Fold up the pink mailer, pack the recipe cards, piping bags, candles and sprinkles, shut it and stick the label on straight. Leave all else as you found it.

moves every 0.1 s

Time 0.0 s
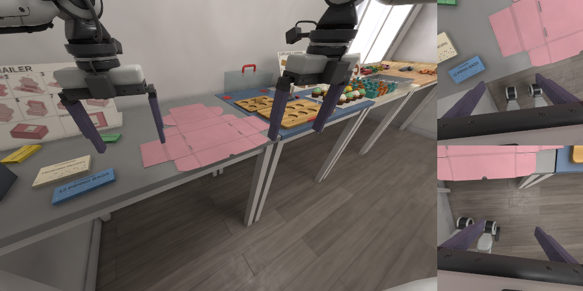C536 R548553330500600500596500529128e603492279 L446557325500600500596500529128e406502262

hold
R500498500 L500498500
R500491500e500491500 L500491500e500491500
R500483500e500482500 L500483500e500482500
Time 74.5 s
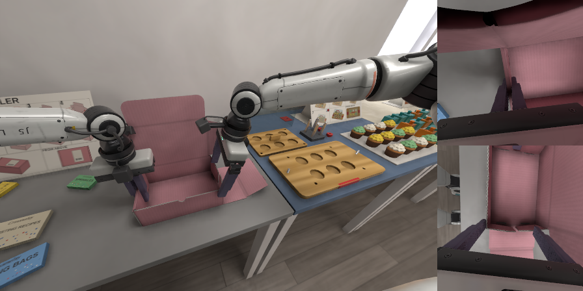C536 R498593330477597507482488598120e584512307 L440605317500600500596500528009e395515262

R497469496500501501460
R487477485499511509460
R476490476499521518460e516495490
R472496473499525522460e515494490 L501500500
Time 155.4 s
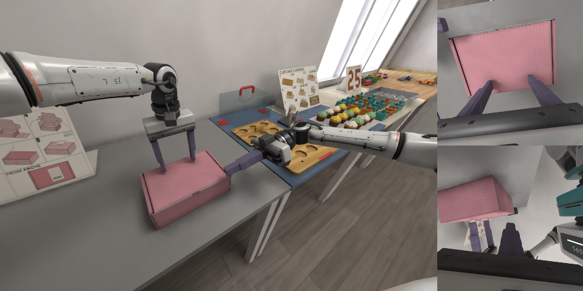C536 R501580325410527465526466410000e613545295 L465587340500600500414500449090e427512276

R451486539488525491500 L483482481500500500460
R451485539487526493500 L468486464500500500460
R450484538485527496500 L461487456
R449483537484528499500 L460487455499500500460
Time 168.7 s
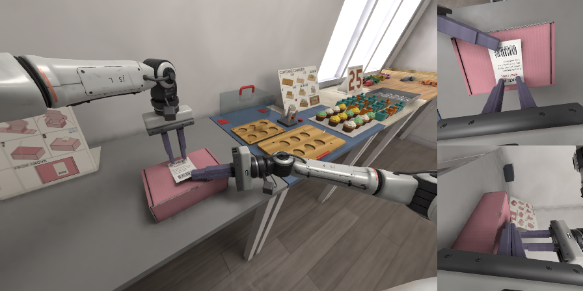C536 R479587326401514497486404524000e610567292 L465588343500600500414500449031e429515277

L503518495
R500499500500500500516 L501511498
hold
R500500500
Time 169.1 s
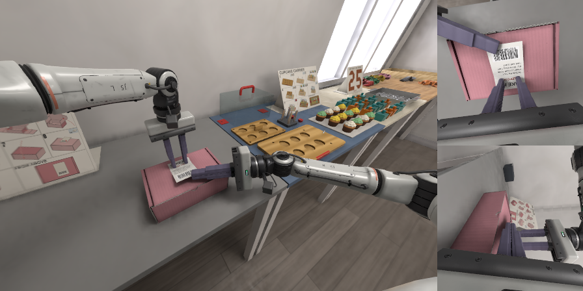C536 R478587326401514497486404524000e610567292 L465591343500600501414500449031e428516278

hold
hold
hold
hold
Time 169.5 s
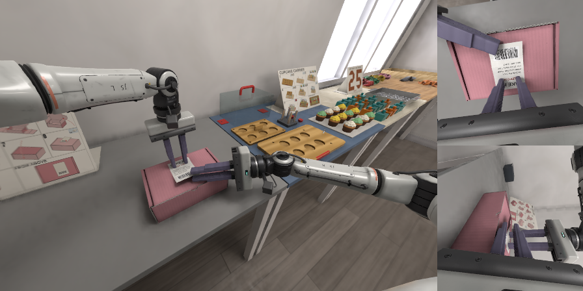C536 R478586326401514497486404524016e610567292 L465591343500600501414500449031e428516278

R500498500
R500496500
R500496501
R508497501
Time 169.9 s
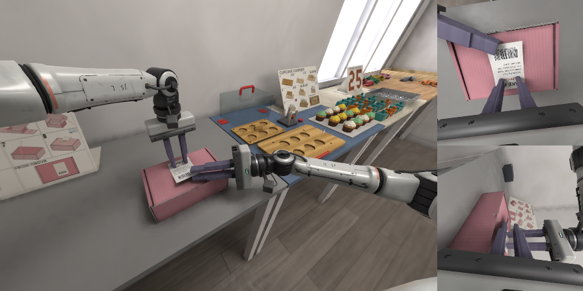C536 R478585326401514497486404523016e610566292 L465591343500600501414500449031e428516278

R522498501
R531496502 L500502498
R533492502 L502496496
R533489501 L506494489
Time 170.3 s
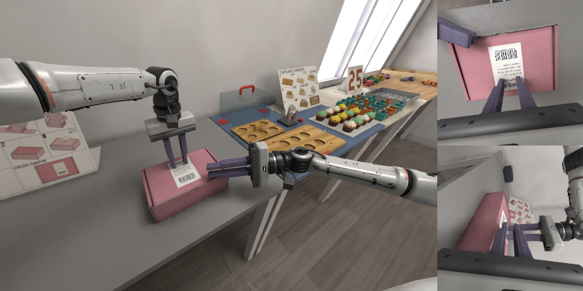C536 R492582327401514497486404524016e618562285 L466590341500600500414500449031e428515277

R534488500 L512495481
R530480501500500500540 L512502481
R522467501500500500540 L507509489
R513469501500499500540 L502510497
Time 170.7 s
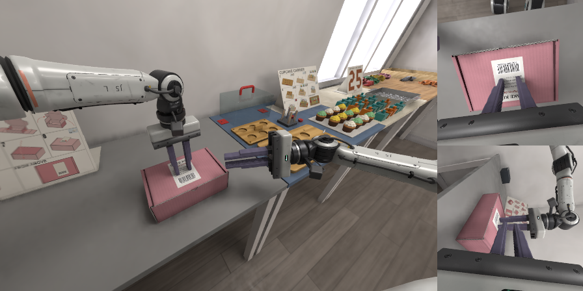C536 R504571327401514498486404523016e625553278 L470591335500600501414500449031e425512276

R505484500500499500540 L500506499
R501497501499500501540 L501502498
R500500501500500501527 L503496495
L508493487
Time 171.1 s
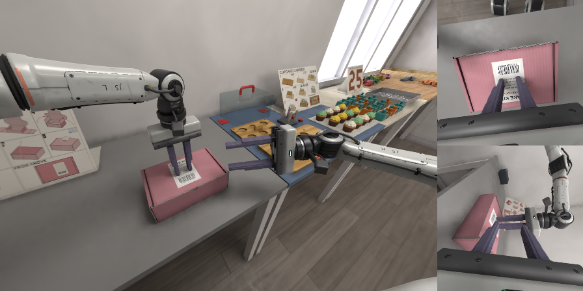C536 R505569327401514497486404524056e625552277 L470591334500600500414500449031e425511275

R500500500 L513494479e498486493
L512503479
L507511488
L502512496
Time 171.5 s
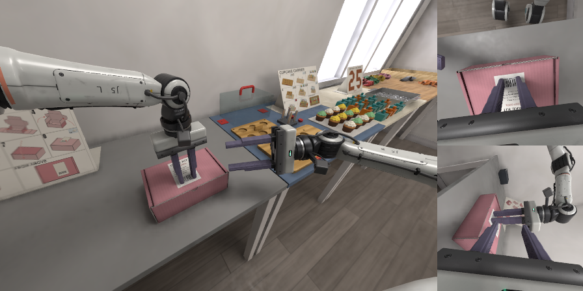C536 R505569327401514497486404523060e625552277 L475592327500600501414500449031e424507273

L501507499
L501501499
L501491499
L495475496499500499530
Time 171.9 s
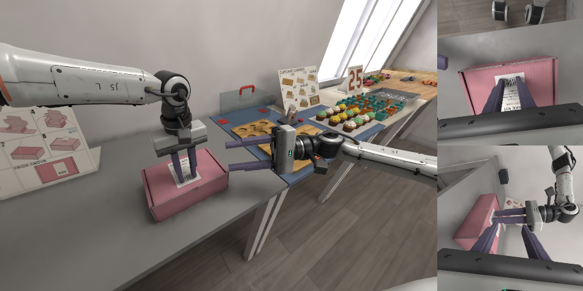C536 R505569327401514497486404524060e625552277 L475589326500600500414500449031e424507273

L484459491
L477453486500500500500
L476452485
L482464489
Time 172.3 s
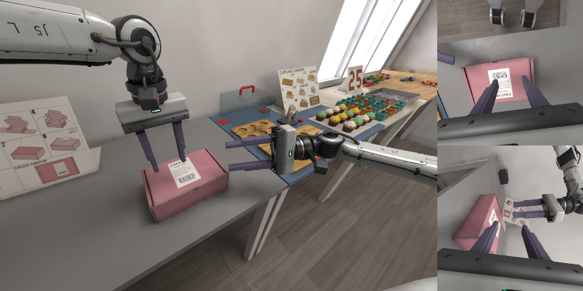C536 R505569327401514497486404523060e625552277 L465569321500600501414501449061e416498265

L492483495
L498497499
hold
hold
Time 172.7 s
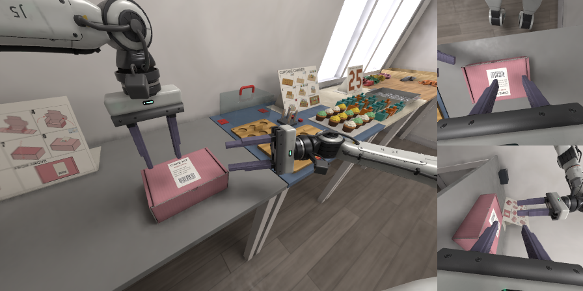C536 R505569327401514497486404523060e625552277 L464567320500600500414500449061e415496263

hold
hold
hold
hold
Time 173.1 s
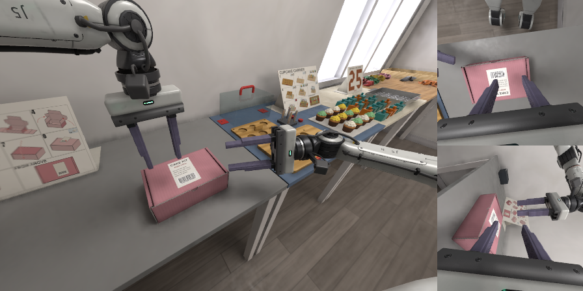C536 R505569327401514497486404523060e625552277 L464567320500600500414500449061e415497263

hold
hold
hold
hold
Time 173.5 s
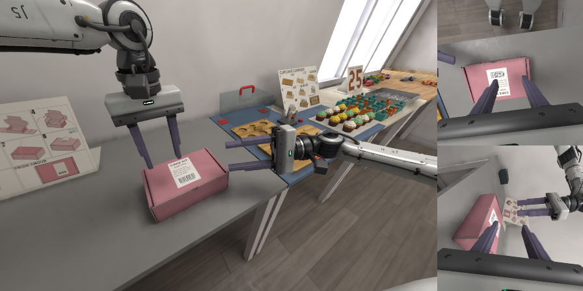C536 R505569327401514497486404523060e625552277 L464567320500600500414500449061e415497263

done
